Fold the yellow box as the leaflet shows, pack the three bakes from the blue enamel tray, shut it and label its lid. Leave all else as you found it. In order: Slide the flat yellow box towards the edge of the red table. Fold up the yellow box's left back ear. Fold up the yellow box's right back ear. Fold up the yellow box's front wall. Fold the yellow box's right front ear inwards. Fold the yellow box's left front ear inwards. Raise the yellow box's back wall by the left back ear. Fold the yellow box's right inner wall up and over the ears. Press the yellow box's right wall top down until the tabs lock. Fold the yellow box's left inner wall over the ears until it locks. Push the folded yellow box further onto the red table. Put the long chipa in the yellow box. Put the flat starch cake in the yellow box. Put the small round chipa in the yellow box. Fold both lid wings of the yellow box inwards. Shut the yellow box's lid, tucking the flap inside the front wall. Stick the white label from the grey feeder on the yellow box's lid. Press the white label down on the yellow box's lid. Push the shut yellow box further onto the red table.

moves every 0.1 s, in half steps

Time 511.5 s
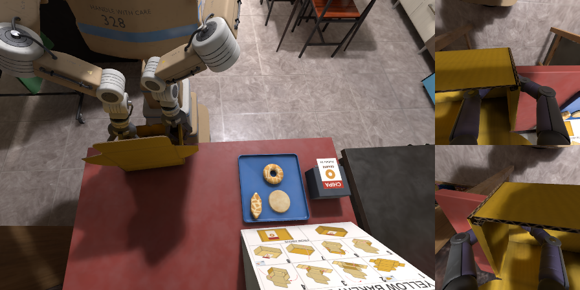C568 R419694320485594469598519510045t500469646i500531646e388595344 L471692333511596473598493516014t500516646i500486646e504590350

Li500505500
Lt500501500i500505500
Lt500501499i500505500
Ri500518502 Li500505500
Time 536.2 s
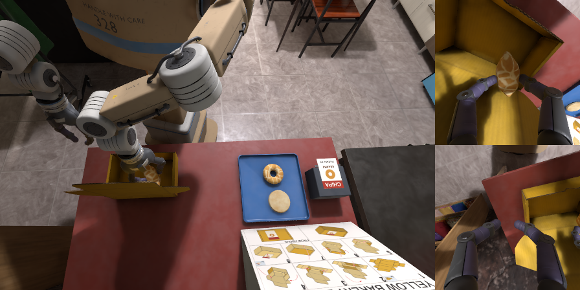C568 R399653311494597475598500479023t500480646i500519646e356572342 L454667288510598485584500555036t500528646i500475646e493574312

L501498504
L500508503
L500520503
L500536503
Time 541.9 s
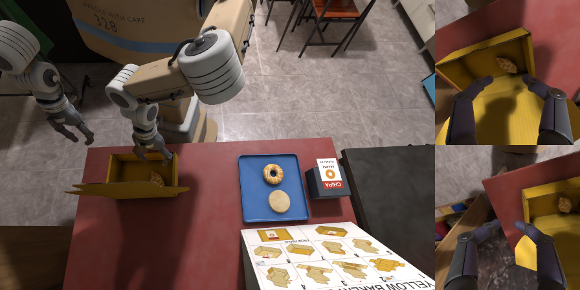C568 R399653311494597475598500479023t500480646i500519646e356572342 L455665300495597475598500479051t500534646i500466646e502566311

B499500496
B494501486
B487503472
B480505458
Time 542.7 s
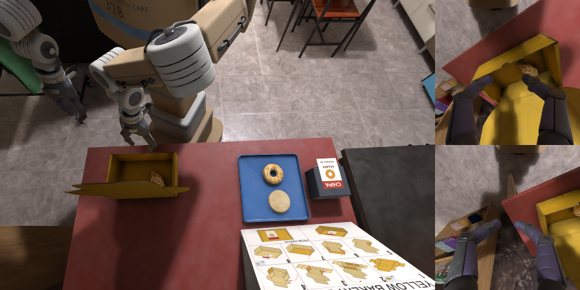C568 R388653337489597476591500458023t500480646i500519646e352572376 L441665314490597477591500459051t500534646i500466646e488566315

B464509424
B466509427
B469508434
B474506444
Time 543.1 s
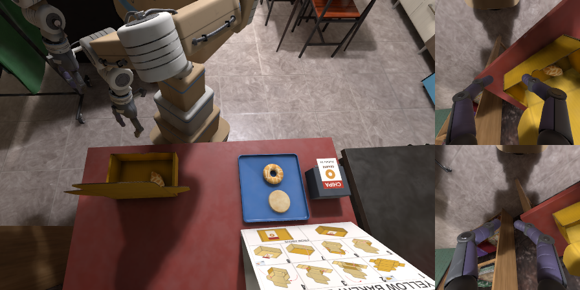C568 R383653364484597479580500440023t500480646i500519646e356572410 L430665330485597479580500440051t500534646i500466646e476566321

B479504456
B485503469
B492502484
hold
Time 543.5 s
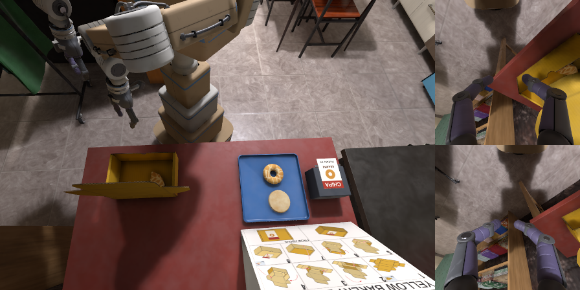C568 R383653377482597481574500433023t500480646i500519646e360572425 L426665339483597481574500433051t500534646i500466646e471566325

hold
hold
hold
hold
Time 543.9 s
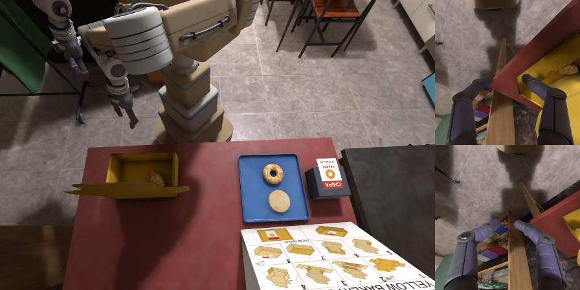C568 R383653376482597481574500433023t500480646i500519646e360572425 L425665338483597481574500433051t500534646i500466646e471566325

Lt500504501i500496501
Lt500514503i500485503
Lt500527503i500473503
Lt500531500i500470500
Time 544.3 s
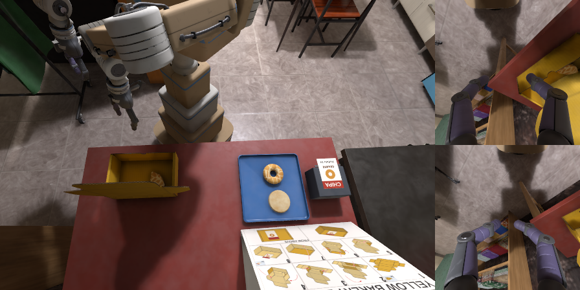C568 R383653376482597481574500433023t500480646i500519646e360572424 L426665338483597481574500433078t500548649i500453650e471566325

Lt500524498i500473497
Lt500514497
Lt500509498
hold
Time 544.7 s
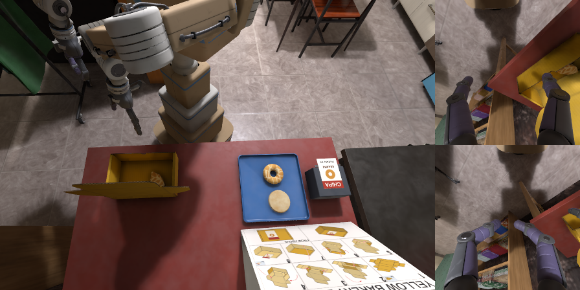C568 R383653376482597481574500433023t500480646i500519646e360572424 L426665338483597481574500433126t500573647i500427647e471566325

Lt500502499
L513496496500504500500t500498500
L527494487501510499500t500496500i500502500
L545492477501520496500t500497501i500504501
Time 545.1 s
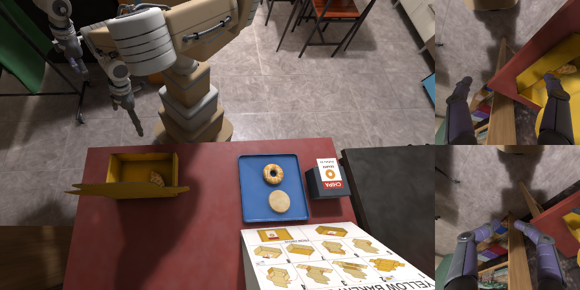C568 R383653376482597481574500433023t500480646i500519646e360572424 L428665337483597482572500431126t500574646i500427647e474566323

L563492467501528496500t500499500i500501500
L583492456503536494500t500499500i500502500
L599494448503544491500t500496501i500506502
L608498447503550491500t500496500i500504500
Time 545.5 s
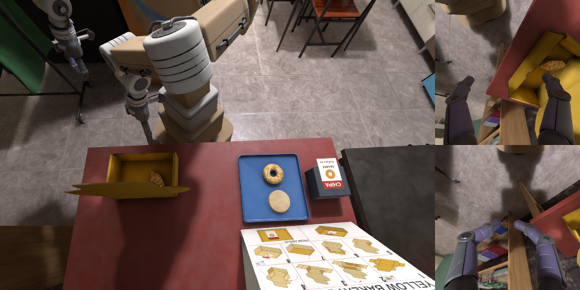C568 R383653376482597481574500433023t500480646i500519646e360572424 L444664328483598488552498415124t500571647i500431647e493564313

L611504447504552490500t500496499i500503499e637522461
L609508450503554489500e637536472
R500498503 L609512453503554489500t500497499i500502499e627542488
L607516454503554489500t500497500i500504500e612540501
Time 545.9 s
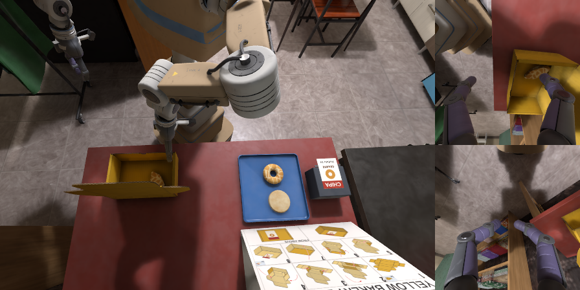C568 R383653376482597481574500433023t500480646i500519646e360572425 L467666317486599496515498401115t500567646i500434647e522570307

L610520454503556489500t500496500i500505500e602536511
L609522455501556490500t500496500i500505500
L609524458503558489500i500505500
L606522458503556489500t500498500i500505500e560526519
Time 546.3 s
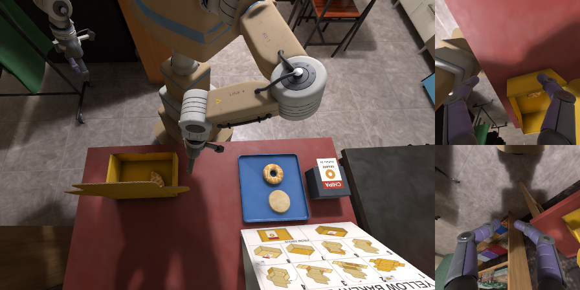C568 R383653376482597481574500433023t500480646i500519646e360572425 L491671307493600503474502403105t500562646i500440647e543576310

L606522458503556489500t500498500i500505500e552522518
L609522458501556490500t500497500i500505500e543514519
L611520458500556489500t500494500i500505500
L611518458501556487500t500496500i500504500
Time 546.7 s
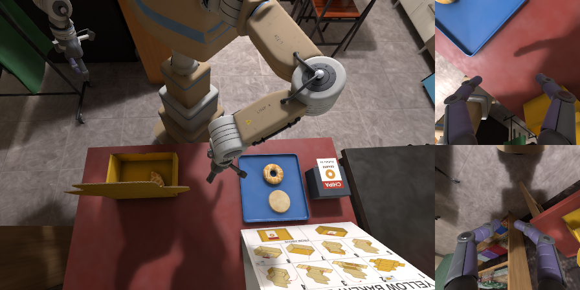C568 R383653376482597481574500433023t500480646i500519646e360572425 L514676297502600507439507421095t500558646i500446647e554580315

L607514457503554489500t500495500i500505500
L609510455501554490500t500500501
L611508455501552490500t500501500i500501500
L610504454500552489500t500497500i500504500
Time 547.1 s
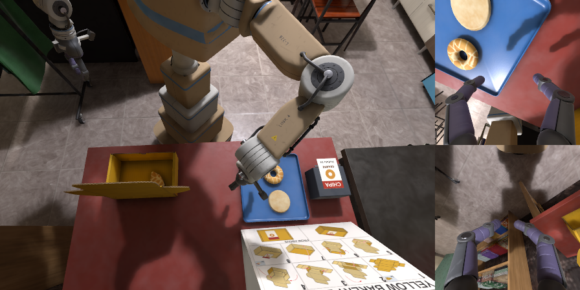C568 R383653376482597481574500433023t500480646i500519646e360572425 L535679289510599507416513447088t500555646i500450647e559582318

L607498454500550489500t500493500i500505500
L606492453501548490500t500489499
L607490451501546490500t500494500i500505498
L579502463500534492500t500501500i500503500
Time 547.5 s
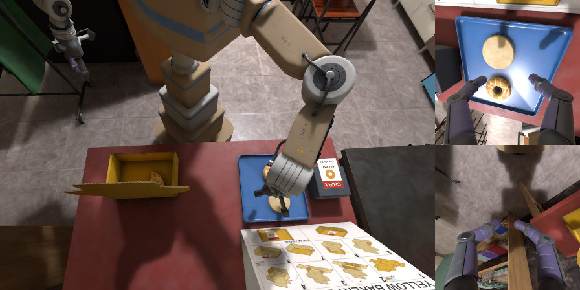C568 R383653376482597481574500433023t500480646i500519646e360572425 L558680279518598505404519479076t500547646i500454647e561583319

L544518478499520493500t500499500i500508500e482518490
L518524490499512496500i500502497e483518492
L506518497t500496499
L501508499t500496497i500499497
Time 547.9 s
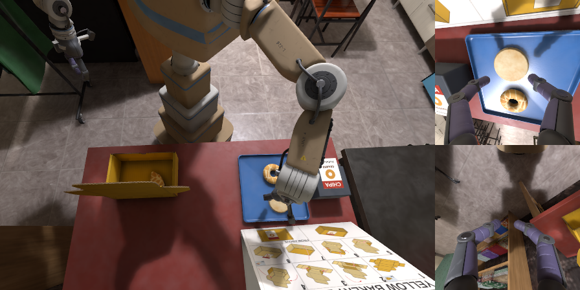C568 R383653376482597481574500433023t500480646i500519646e360572425 L568684274522597502403522493068t500545646i500460644e558586318

L501500501t500497500i500502499
Lt500500499i500499500
Lt500499498i500499500
hold
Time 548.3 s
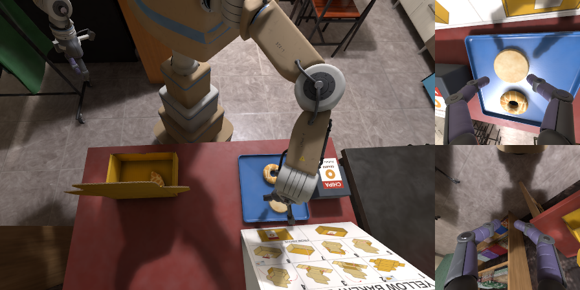C568 R383653376482597481574500433023t500480646i500519646e360572425 L568685274522597502403522493066t500543645i500460643e558586318

hold
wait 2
L499496504
L497494506
L497494506
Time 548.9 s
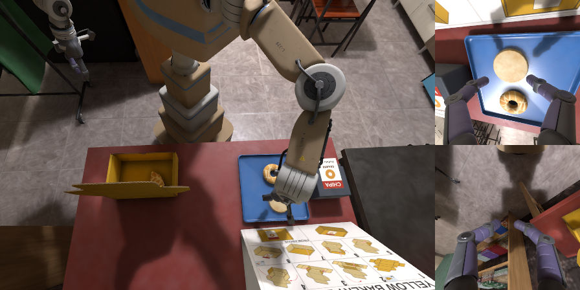C568 R383653376482597481574500433023t500480646i500519646e360572425 L568684274522597502403522493066t500541642i500459643e558586318

hold
hold
L493508501500502500500t500498496i500503496
L487518499500504500500t500497500i500504500
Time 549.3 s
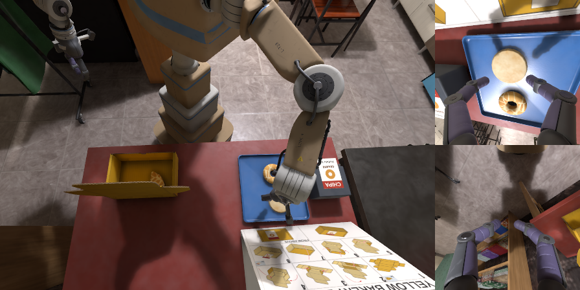C568 R383653376482597481574500433023t500480646i500519646e360572425 L567686274522597502403522494063t500540640i500461641e558586317

L486524497500506500500t500499499i500504494
L484524499t500497495i500504493
L486524500499504501500
L490522501t500497495i500503494
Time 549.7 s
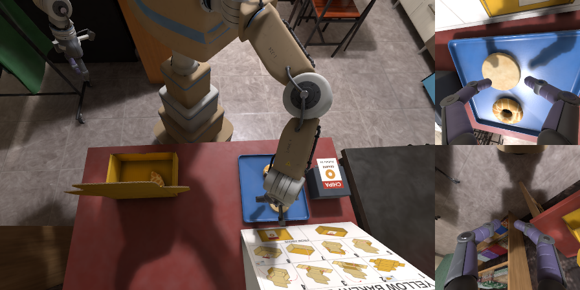C568 R383653376482597481574500433023t500480646i500519646e360572425 L564692273522598501403522497054t500537636i500466634e554589315

L493522501t500498497i500503496
L496520501i500502497
L497510503t500498497
L499500504t500497496
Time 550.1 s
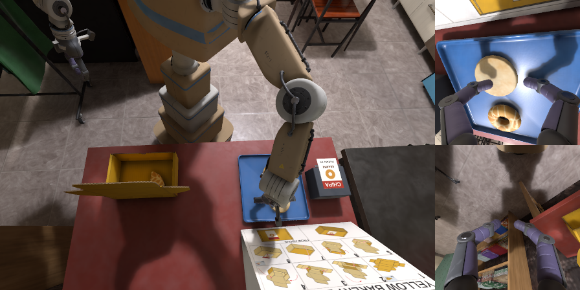C568 R383653376482597481574500433023t500480646i500519646e360572425 L563696272522598501402522497049t500534633i500468631e551592314

Lt500499501i500503499
Lt500501501i500500499
Lt500500501i500501500
L500498503499502499500t500499498i500499500
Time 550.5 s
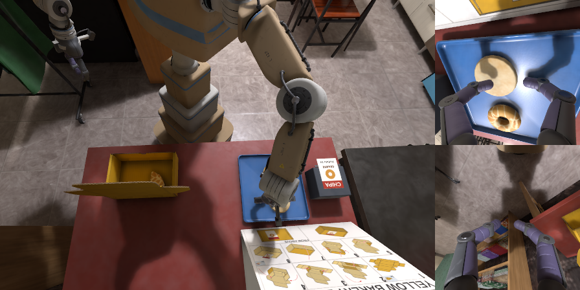C568 R383653376482597481574500433023t500480646i500519646e360572425 L563696272522598501402522497048t500534633i500469630e551591314

L500500503
L500500503t500499498
L501500501
L500500503
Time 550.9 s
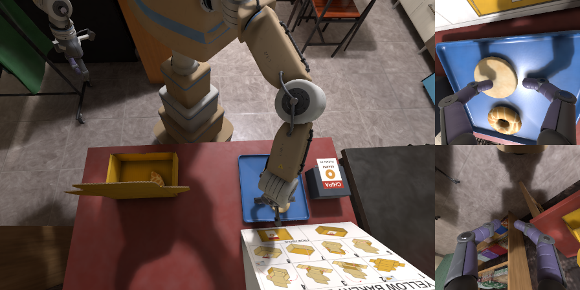C568 R383653376482597481574500433023t500480646i500519646e360572425 L563697272522597500403522497047t500532631i500469630e551592314

L500500503
hold
L500498503
hold
L500496503
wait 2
L499496504
Lt500501501
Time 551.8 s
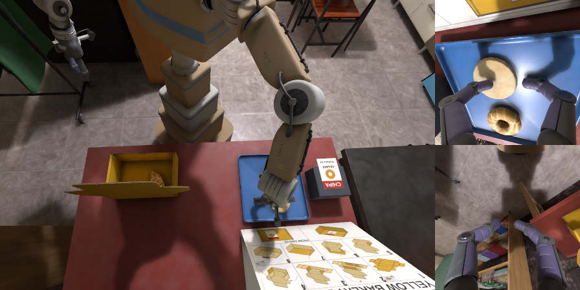C568 R383653376482597481574500433023t500480646i500519646e360572425 L563697272522597500403522498047t500532630i500469630e550592314

hold
hold
L510496504501500499500
L521496504
L530496504
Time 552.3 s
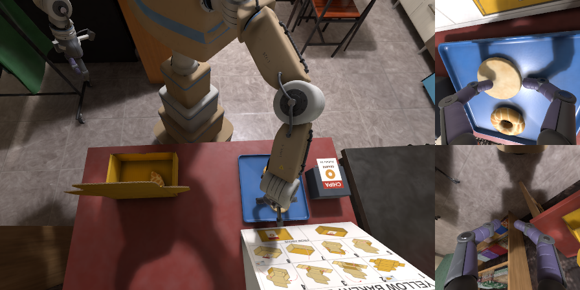C568 R383653376482597481574500433023t500480646i500519646e360572425 L565697272523597501403523498047t500533630i500469630e550593314

L534496505
L537496505
L537496505
L535496504
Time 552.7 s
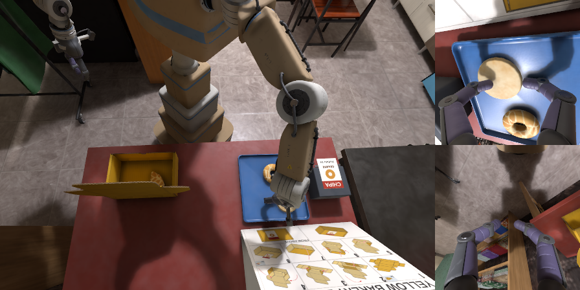C568 R383653376482597481574500433023t500480646i500519646e360572425 L573697272523597501403523498047t500533631i500469630e552593315

L534496503
L530496504
L523496505
L517496506
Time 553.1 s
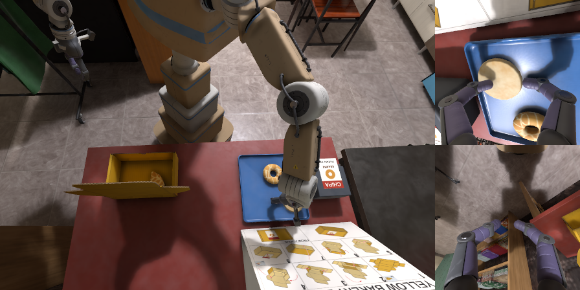C568 R383653376482597481574500433023t500480646i500519646e360572425 L579697272523597501403523498047t500533631i500469630e553594316

L513496504
L509490503t500500501
L504484504
L501480504
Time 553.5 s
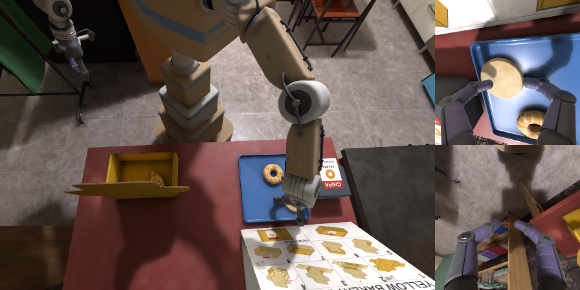C568 R383653376482597481574500433023t500480646i500519646e360572425 L581696272523597501403523498048t500534632i500469630e554594316

L501480504
L501478504
L503480506
L504480504t500498500
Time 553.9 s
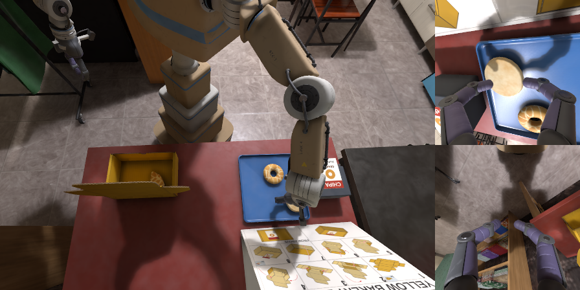C568 R383653376482597481574500433023t500480646i500519646e360572425 L581692272523597501403523498048t500534632i500469630e556591317

L504480504t500498499
L506480506
L506480506
L509478503500500497500
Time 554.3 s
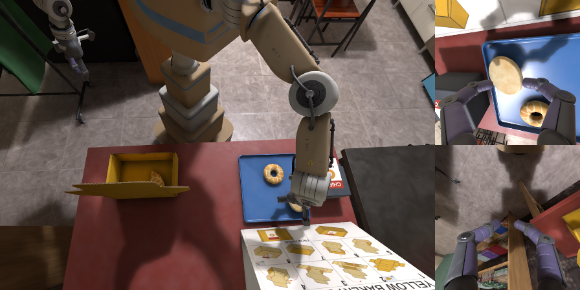C568 R383653376482597481574500433023t500480646i500519646e360572425 L582689272523597501403523498047t500532631i500469630e557590318

L510474504
L513474504500500494500
L513476504500500494500
L514476506501500493500
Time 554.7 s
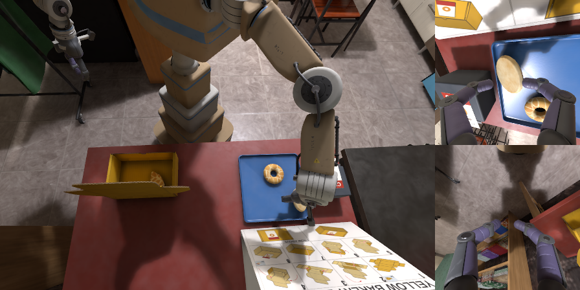C568 R383653376482597481574500433023t500480646i500519646e360572425 L585685272526597501403526498047t500532631i500469630e559588318

L517476506500500492500t500500501
L517478506500500492500
L517482506500500492500
L518488504500500492500
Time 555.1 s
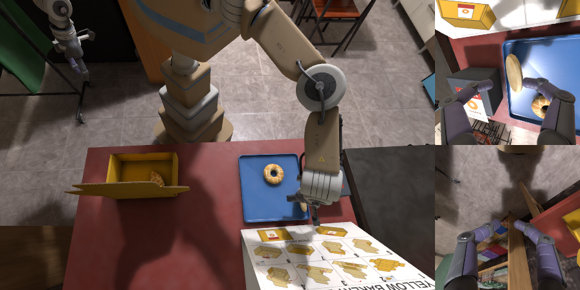C568 R383653376482597481574500433023t500480646i500519646e360572425 L589681273532595501405532498047t500532632i500469630e560587319

L516498504500500489500
L513508504500500489500t500500499
L509516503500500492500t500497498i500502500
L504512504t500499499i500503499
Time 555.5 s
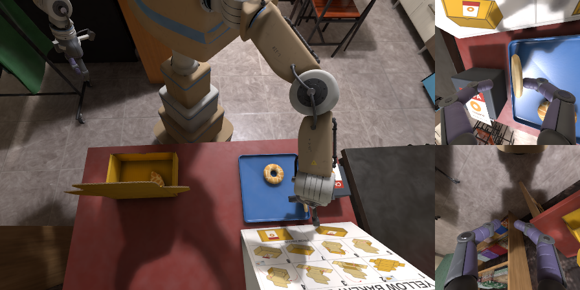C568 R383653376482597481574500433023t500480646i500519646e360572425 L592683272538592501408538498045t500531631i500469630e557588317

L497502506t500498499i500503500
L494498506t500497499i500500501
L493498504t500495499i500503500
L493498504t500495500i500503500
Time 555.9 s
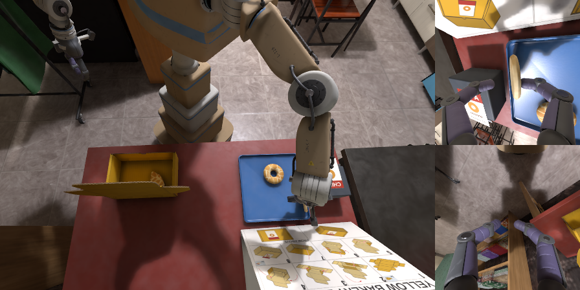C568 R383653376482597481574500433023t500480646i500519646e360572425 L591684273538592501408538498039t500527630i500472630e557589317

L493498504t500495500i500505500
L493498504i500505500
L494498503i500505500
L494498503t500498500i500505500
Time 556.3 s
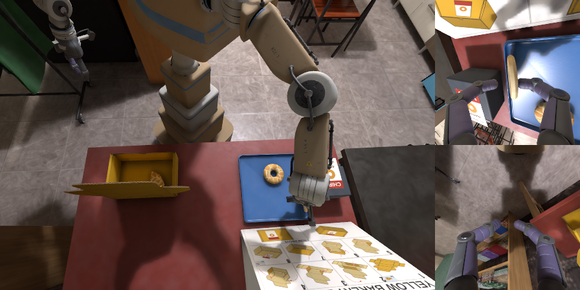C568 R383653376482597481574500433023t500480646i500519646e360572425 L590685272538592501408538498029t500524630i500477630e556589317

L493498504t500498500i500505500
L493498504t500497500i500505500
L493496504t500493500i500505500
L493496504t500497500i500505500
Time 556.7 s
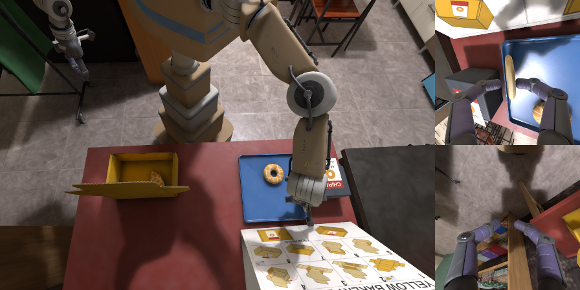C568 R383653376482597481574500433023t500480646i500519646e360572425 L588685272538592501408538498019t500519630i500483630e556589317

L493498504t500497500i500504500
Lt500498500
Lt500497500
Lt500501500i500501500
